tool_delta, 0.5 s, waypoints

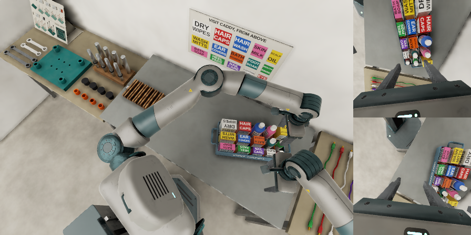R 345 823 112, 0 100 0, 14 0 99, 80. L 455 832 305, 13 99 -2, 14 0 99, 80. Base. Camera 1890, -3 90 43, 100 3 0

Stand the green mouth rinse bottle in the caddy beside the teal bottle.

R500500500 L535491481500515500500 B500500500
